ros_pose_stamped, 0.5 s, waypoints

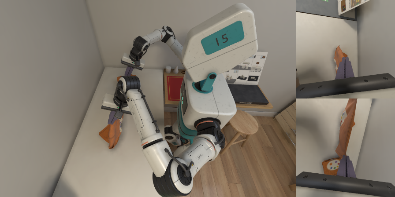R 499 -145 1083, 40 4 -92, 91 8 40, 2. L 500 193 1119, 41 4 -91, 90 13 41, 1. Base. Camera 309 506 1675, 4 -64 -77, -100 -8 1
right_pose: {position: {x: 0.4993, y: -0.1455, z: 1.0829}, orientation: {x: 0.662, y: 0.721, z: 0.151, w: 0.136}}
right_gripper: {position: 0.0022}
left_pose: {position: {x: 0.5004, y: 0.1931, z: 1.1185}, orientation: {x: 0.641, y: 0.737, z: 0.153, w: 0.147}}
left_gripper: {position: 0.0014}
base: {forward: 0.0000, left: 0.0000, turn_left: 0.000}

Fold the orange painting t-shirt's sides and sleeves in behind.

right_pose: {position: {x: 0.4118, y: -0.1529, z: 0.9952}, orientation: {x: 0.674, y: 0.734, z: 0.063, w: 0.057}}
right_gripper: {position: 0.0011}
left_pose: {position: {x: 0.4167, y: 0.1837, z: 1.0356}, orientation: {x: 0.654, y: 0.750, z: 0.070, w: 0.067}}
left_gripper: {position: 0.0000}
